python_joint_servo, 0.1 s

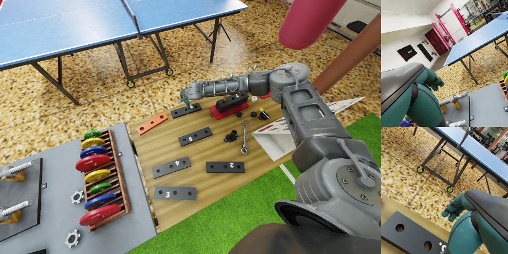R joints 79 58 -108 83 46 -45 76, 623 -424 80, 0 0 -100, 92 -40 0, 77, tips 15 1 125, 24 93 126, 7 93 125, -10 40 66. L joints -9 76 18 137 45 -61 48, 499 341 366, 39 -1 -92, -92 0 -39, 96, tips 15 12 123, 21 -106 124, 4 -106 125, -13 -107 122. Torso joints 372. Base. Head -45 60. Camera 207 -47 760, 35 -35 -87, -71 -71 0
right.servo_j([1.377, 1.016, -1.878, 1.456, 0.797, -0.783, 1.319])
right.gripper.move(0.077)
right.move_thumb(0.015, 0.001, 0.125)
right.move_index(0.024, 0.093, 0.126)
right.move_middle(0.007, 0.093, 0.125)
right.move_ring(-0.010, 0.040, 0.066)
left.servo_j([-0.166, 1.327, 0.315, 2.386, 0.780, -1.071, 0.840])
left.gripper.move(0.096)
left.move_thumb(0.015, 0.012, 0.123)
left.move_index(0.021, -0.106, 0.124)
left.move_middle(0.004, -0.106, 0.125)
left.move_ring(-0.013, -0.107, 0.122)
torso.move(0.372)
base.move(0.000, 0.000, 0.000)
head.move(-0.787, 1.048)

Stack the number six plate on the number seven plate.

right.servo_j([1.325, 0.982, -1.875, 1.406, 0.761, -0.752, 1.361])
right.gripper.move(0.069)
right.move_thumb(0.015, 0.010, 0.126)
right.move_index(0.024, 0.089, 0.127)
right.move_middle(0.007, 0.088, 0.125)
right.move_ring(-0.010, 0.040, 0.065)
left.servo_j([-0.167, 1.326, 0.317, 2.386, 0.780, -1.072, 0.838])
head.move(-0.788, 1.048)
